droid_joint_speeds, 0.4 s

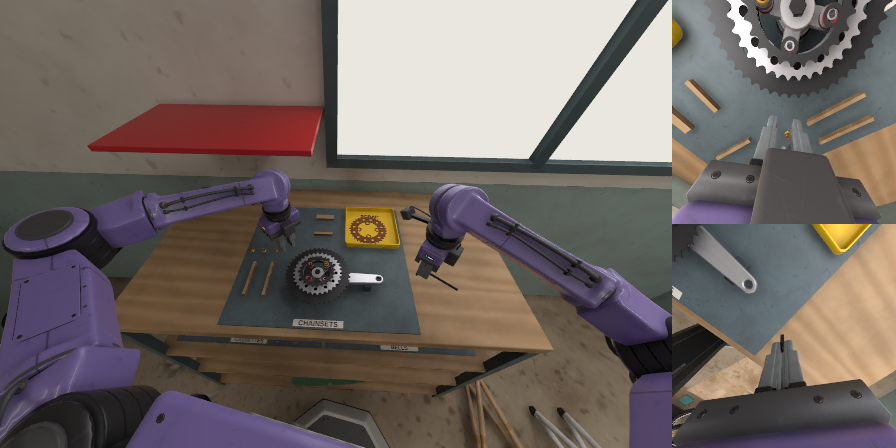R joints 79 41 108 108 -48 -129 -131, 470 -129 124, 0 0 -100, 89 -45 0, 4. L joints 103 56 73 103 -54 -99 -48, 507 253 80, 0 -1 -100, -83 56 0, 21. Torso joints 731. Base. Head 13 46. Camera 129 18 598, 68 15 -72, 22 -98 0

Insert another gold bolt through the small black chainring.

[0.00, 0.00, 0.00, 0.00, 0.00, 0.00, 0.00, 1.00, 0.09, 0.07, -0.30, -0.17, -0.06, 0.26, 1.50, 0.78, 0.000, 0.000, 0.000, 0.000, 0.00, 0.00]
